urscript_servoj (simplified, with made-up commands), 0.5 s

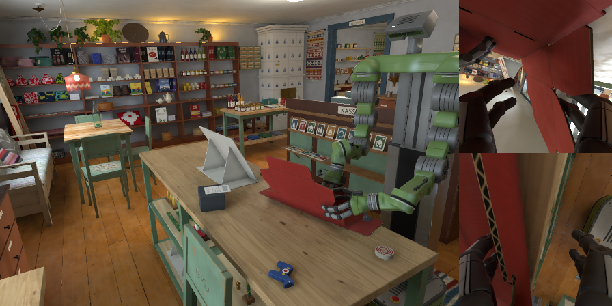R joints -24 -25 53 81 29 -107 -134, 491 -40 -10, 35 7 -94, -92 -19 -35, 118, tips 18 -67 147, 18 67 147, -18 68 147, -18 -67 147. L joints 14 -1 42 51 102 -94 -131, 634 93 83, 43 -86 -27, 83 50 -25, 66, tips 18 42 143, 18 -41 143, -18 -40 143, -18 44 143. Torso joints 701. Base. Camera 1427 818 607, -44 -85 -29, -88 47 -5
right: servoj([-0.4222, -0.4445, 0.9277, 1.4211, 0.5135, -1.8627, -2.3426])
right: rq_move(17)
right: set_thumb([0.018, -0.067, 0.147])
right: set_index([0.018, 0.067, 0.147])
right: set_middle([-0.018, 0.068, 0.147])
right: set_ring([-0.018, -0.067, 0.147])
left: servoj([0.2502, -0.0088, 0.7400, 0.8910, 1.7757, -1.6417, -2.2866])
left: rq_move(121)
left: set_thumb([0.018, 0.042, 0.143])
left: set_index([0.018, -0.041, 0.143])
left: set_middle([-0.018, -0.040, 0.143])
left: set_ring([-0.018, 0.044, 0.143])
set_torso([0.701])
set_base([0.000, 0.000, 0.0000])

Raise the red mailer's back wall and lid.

right: servoj([-0.4163, -0.4214, 0.9258, 1.3791, 0.5369, -1.8926, -2.3356])
right: rq_move(47)
right: set_thumb([0.018, -0.060, 0.149])
right: set_index([0.018, 0.068, 0.147])
right: set_ring([-0.018, -0.059, 0.149])
left: servoj([0.2415, 0.0564, 0.7141, 0.8957, 1.7963, -1.9589, -2.5260])
left: rq_move(122)
left: set_thumb([0.018, 0.040, 0.142])
left: set_middle([-0.018, -0.041, 0.143])
left: set_ring([-0.018, 0.036, 0.142])
set_base([0.000, 0.000, 0.0001])
